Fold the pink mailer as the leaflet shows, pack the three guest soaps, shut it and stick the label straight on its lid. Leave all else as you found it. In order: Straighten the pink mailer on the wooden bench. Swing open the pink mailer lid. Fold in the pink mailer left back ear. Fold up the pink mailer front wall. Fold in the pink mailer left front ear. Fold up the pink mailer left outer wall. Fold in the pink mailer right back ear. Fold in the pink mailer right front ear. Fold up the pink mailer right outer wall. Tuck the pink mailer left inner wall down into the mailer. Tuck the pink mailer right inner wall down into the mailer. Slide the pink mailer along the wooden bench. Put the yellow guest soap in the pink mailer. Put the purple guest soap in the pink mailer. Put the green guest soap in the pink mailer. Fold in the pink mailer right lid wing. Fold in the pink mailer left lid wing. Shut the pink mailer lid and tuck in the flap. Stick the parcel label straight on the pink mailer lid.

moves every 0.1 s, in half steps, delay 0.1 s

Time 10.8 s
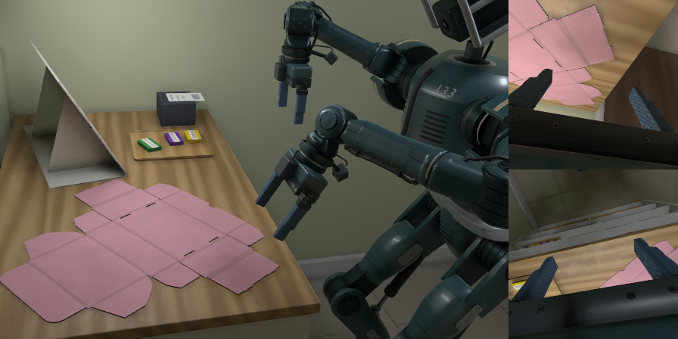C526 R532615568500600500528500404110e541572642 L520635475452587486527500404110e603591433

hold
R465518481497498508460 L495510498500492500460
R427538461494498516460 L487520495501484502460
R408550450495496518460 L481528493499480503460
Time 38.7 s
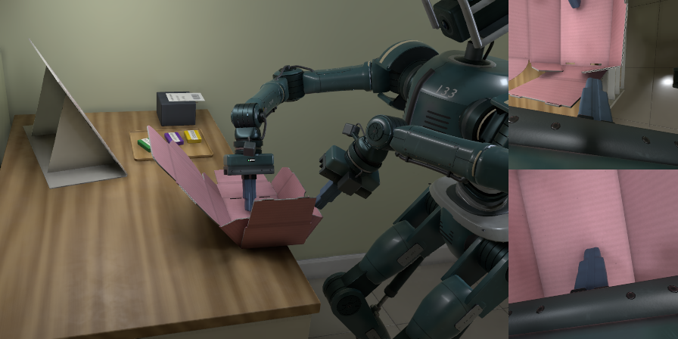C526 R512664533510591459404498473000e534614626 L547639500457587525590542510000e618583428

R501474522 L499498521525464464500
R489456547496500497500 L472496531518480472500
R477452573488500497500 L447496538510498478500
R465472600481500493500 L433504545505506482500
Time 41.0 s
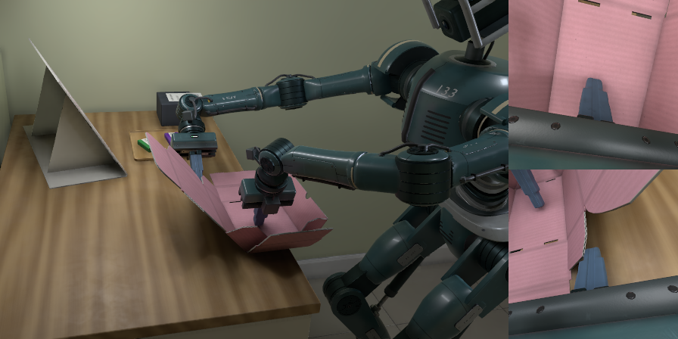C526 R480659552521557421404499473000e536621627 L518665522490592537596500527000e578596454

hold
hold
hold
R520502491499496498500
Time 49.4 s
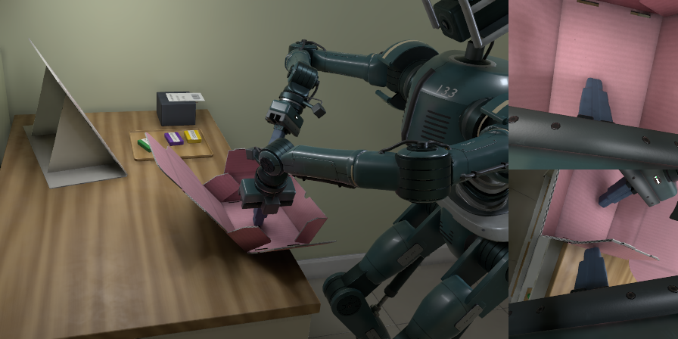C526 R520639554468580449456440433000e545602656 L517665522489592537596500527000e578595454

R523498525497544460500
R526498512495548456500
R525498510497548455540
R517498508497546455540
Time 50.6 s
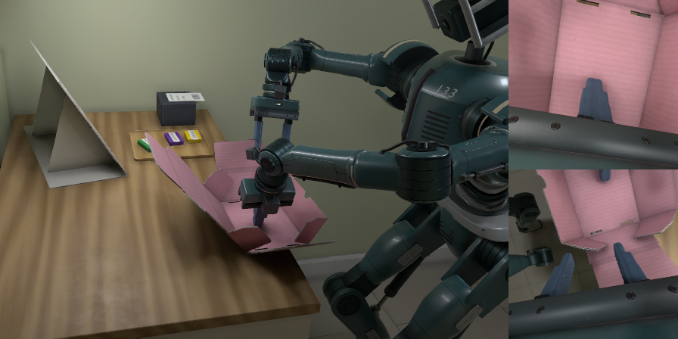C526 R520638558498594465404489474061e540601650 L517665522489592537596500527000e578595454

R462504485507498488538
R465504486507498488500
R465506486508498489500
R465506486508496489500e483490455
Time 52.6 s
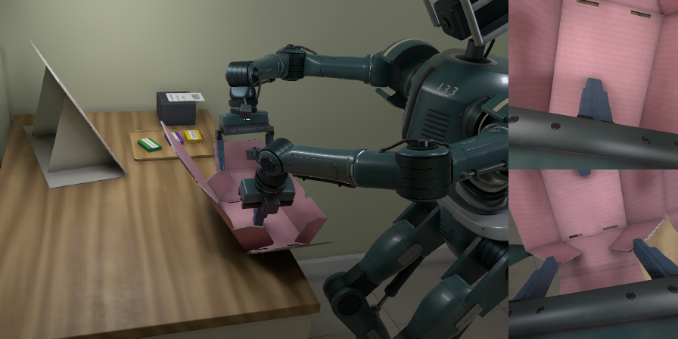C526 R508646553510597476405502468108e534602634 L517665522489592537596501527000e578595454

R510518473500498500485
R510518469
R509518472
R507520481
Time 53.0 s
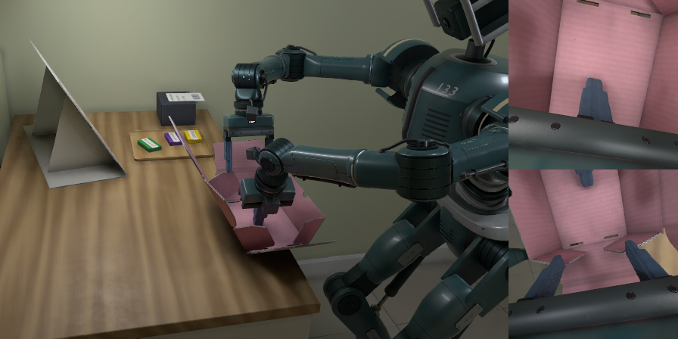C526 R510645548508597475406499467087e533602631 L517665522489592537596501527000e578595454

R503522492
hold
hold
L505510496494498496540
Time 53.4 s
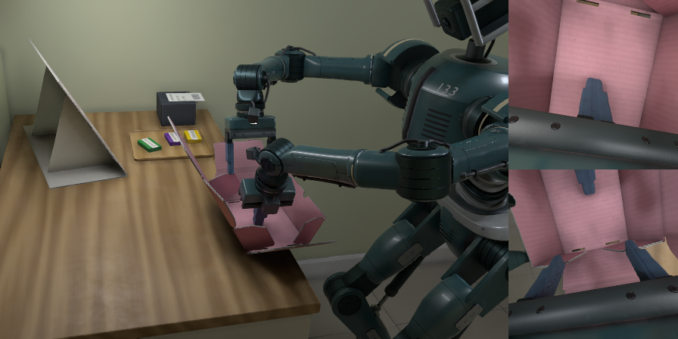C526 R511645546508596475406499467087e533602630 L517665522489592537596501527000e578595454

L507488492490496493540
L508466489488496493540
L502444490489496496536
L503444488490496498500
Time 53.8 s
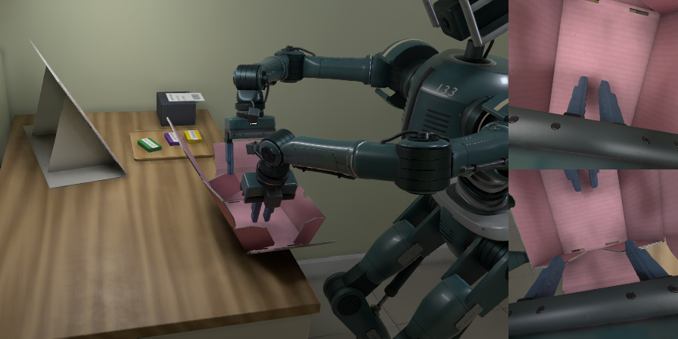C526 R510645546508596475406499467087e533602630 L518662521491594532596499529017e578591455

L505450482492494497540
L513454467494496496540
L521456455494498496540
L523464445494498496540
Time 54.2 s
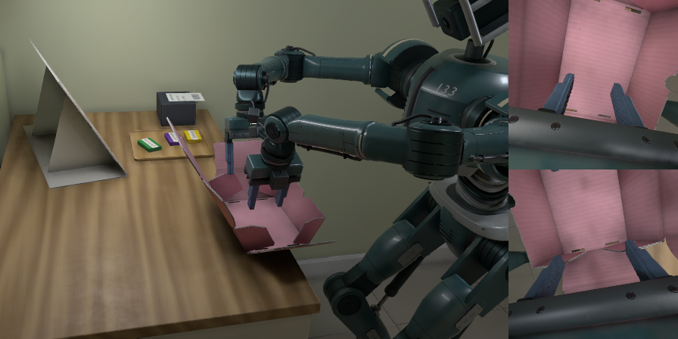C526 R510645546508596475406499467087e533602630 L521650515492597525595500532057e580584453

L523472445495500498537
L521478446496500497500
L522480448496500497500
L522484448
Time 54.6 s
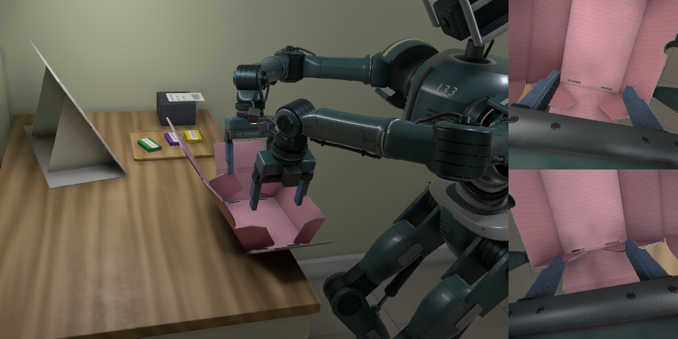C526 R510645546508596475406499467087e533602630 L526643504493597522594499533093e587580447

L522492448497500499500
L519516447497500499500
L517540450
L509554467
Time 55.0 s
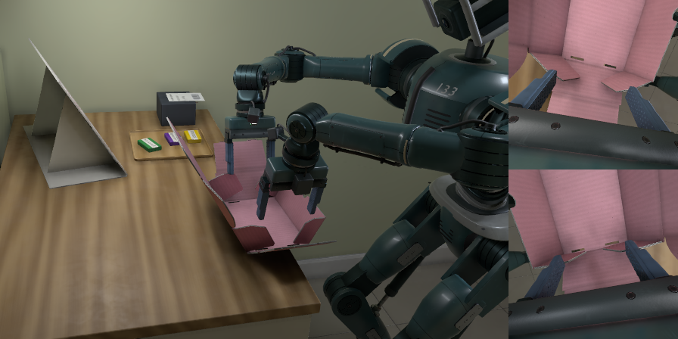C526 R510645546508596475406499467087e533602630 L530644493493598520594500533099e594580440

L502554490
L491534519
R502522499503498496500 L485530543499500498481
R506526493 L483532550
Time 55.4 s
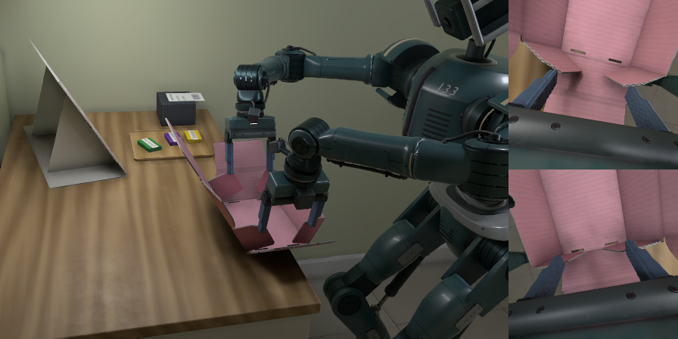C526 R510645546507596475406499467088e533602630 L530647492492598521594500533097e596584438

R506532489503500496478 L487536539498502496473e468502526
R505536487e498508492 L496538520
R501538488502500499474 L498538510498500492480
R497540495504498498500 L496538502
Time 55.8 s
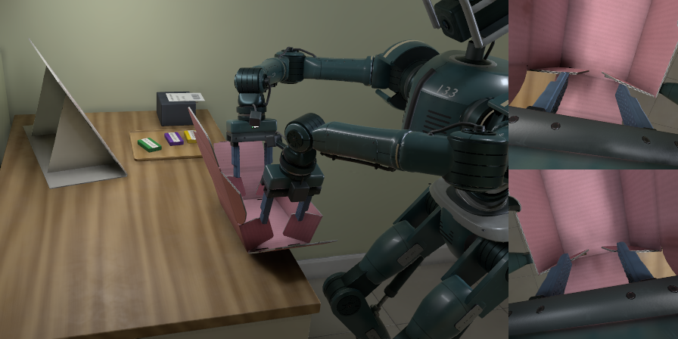C526 R512646544509596475406500467066e533603628 L528648499490597521595503532068e592583442

R497540499504498498483 L496536497498498492489
R496546502505500496500 L499540494
R497544504503500496487 L497534495498498492489
R496542506 L498512501
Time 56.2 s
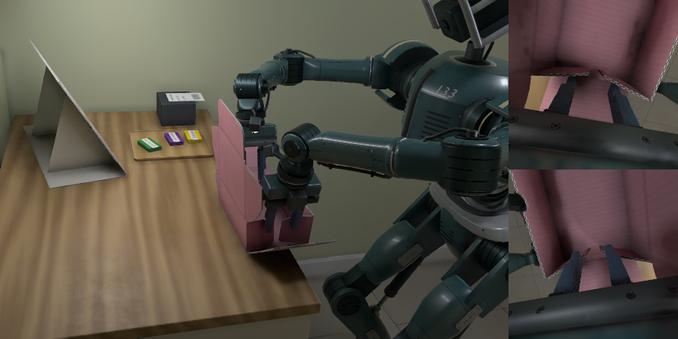C526 R512649542510596475406500465033e532603627 L528654499492598520594501533045e591584443

hold
hold
hold
hold
R497502499500500500500
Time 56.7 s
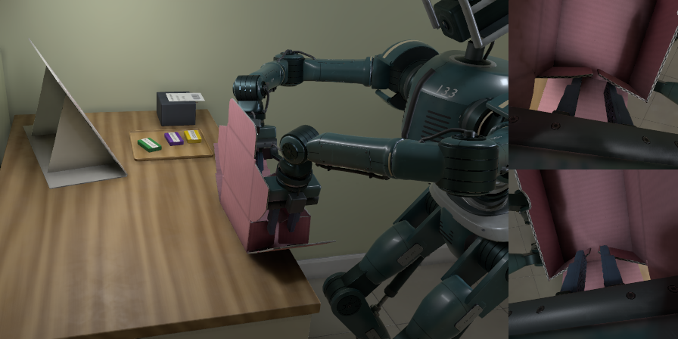C526 R512650542510596474406501465021e532604627 L529655499494598520594499533033e590585443

hold
R497506499
hold
R500500500500500500500
hold
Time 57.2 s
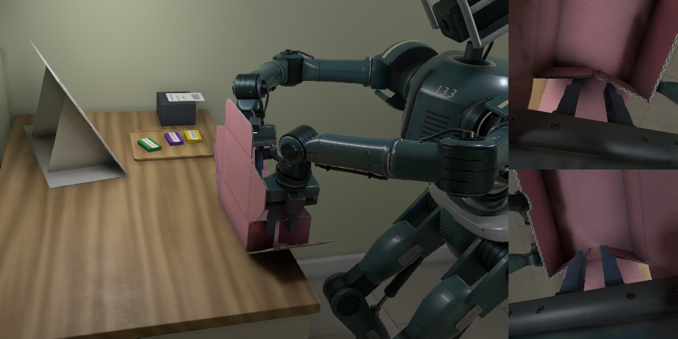C526 R512649542510596474406501465022e532604627 L528655499494598519594499533033e590585443

hold
hold
hold
R500500500
hold
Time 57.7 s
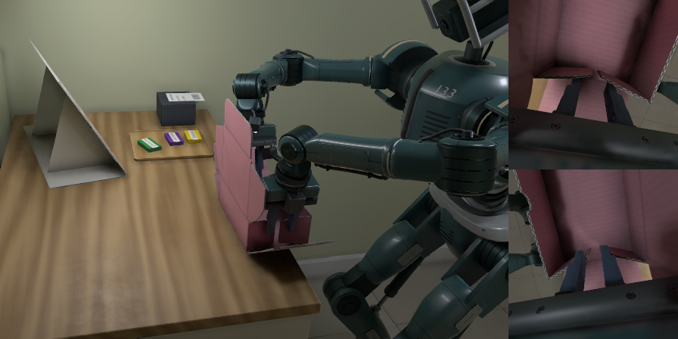C526 R512649542510596474406501465023e532603627 L528655499494598520594499533033e590585443

hold
hold
R499522503502500499506 L501476493
R499538507506502499500 L504448485501500502477
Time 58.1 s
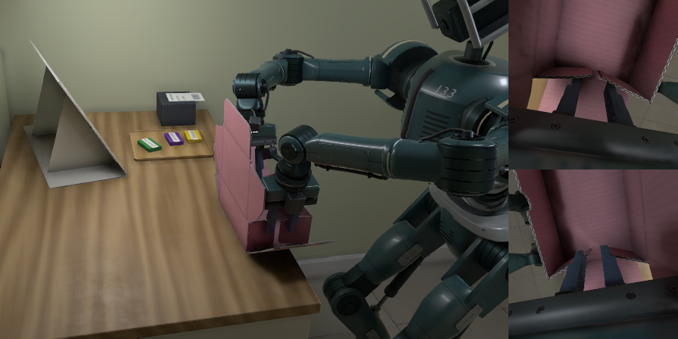C526 R512649542510596474406501465023e532603627 L528655499494598519594499533033e590585443

R498542510 L501428478506500504500
L495430471515502504500
L480438463526500508500
L468452460534500511500
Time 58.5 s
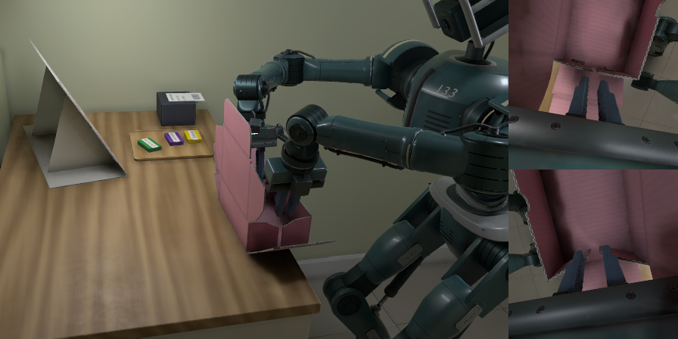C526 R512650542510596474406500465026e532604627 L528640493491596527595500533010e595582440

L454470462531500510500
L441480468520500506500
L434490476510500502500
L441496481
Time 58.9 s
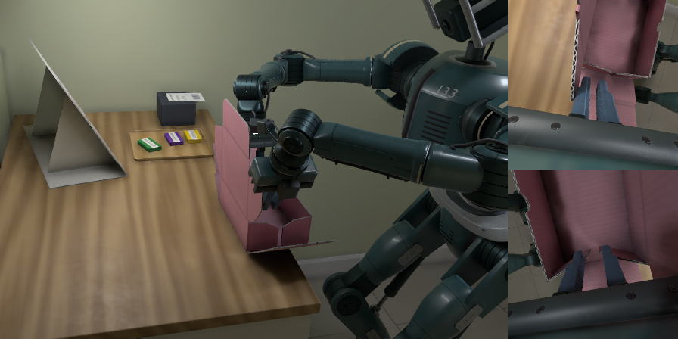C526 R512650542510596474406500465026e532604627 L519633486485588544594499533010e598586437

L487498486
L538496491497502504500e539490475
L564498490487514515500e564488461
L566500489476530524500e569490463
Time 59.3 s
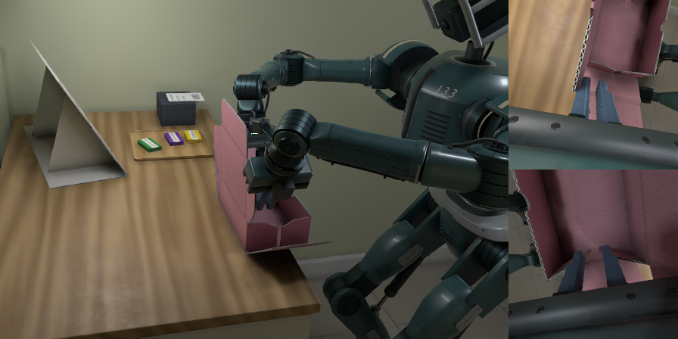C526 R512650542509596474406500465026e532604627 L520632483484588544595501531010e597586437

L553500491471540531500e560490472
L538502491469544532500e550494479
L529502491470544534500
L526502490470544534500
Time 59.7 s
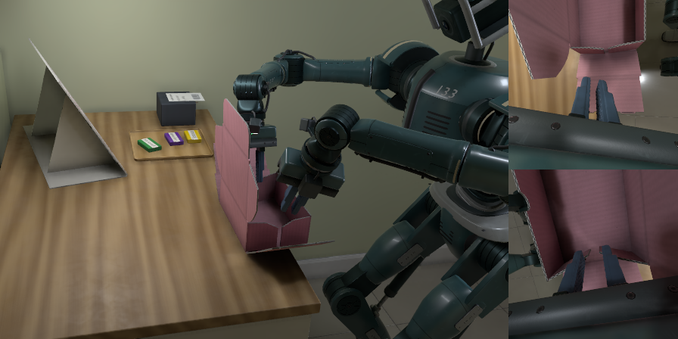C526 R512650542509596474406500465026e532604627 L530632481474591531596528500010e610584431

L526502485472546535500
L526504481476548533500
L528510469484552532500
L528516460496556529500
